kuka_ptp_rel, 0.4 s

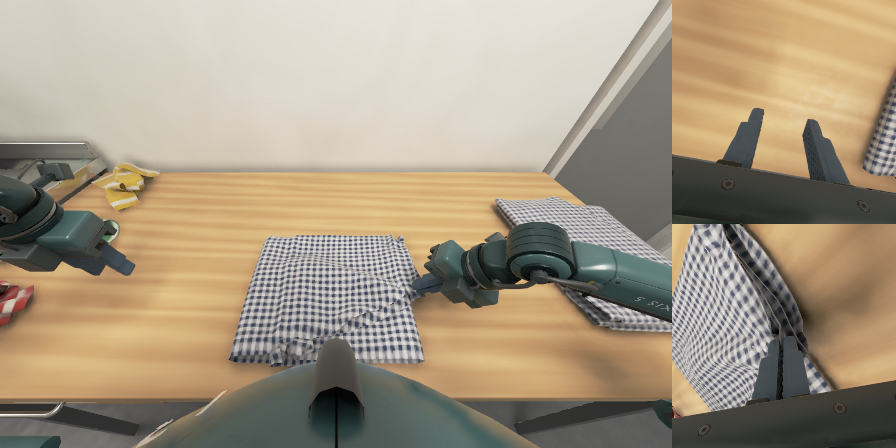R joints 53 70 -67 137 -112 60 95, 366 -168 875, 30 41 -86, -41 -76 -51, 2. L joints 94 92 -84 130 -90 90 38, 343 373 967, 18 0 -98, 0 -100 0, 40. Torso joints 347. Base. Head 0 43. Camera 112 0 1280, 73 0 -68, 0 -100 0

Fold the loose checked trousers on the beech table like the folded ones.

R: PTP_REL {A1 -0.61, A2 0.79, A3 -0.08, A4 0.47, A5 -0.42, A6 -0.97, A7 0.45}
R: GRIP(0.0)
L: PTP_REL {A1 0.02, A2 0.01, A3 0.02, A4 0.05, A5 0.01, A6 0.03, A7 0.04}
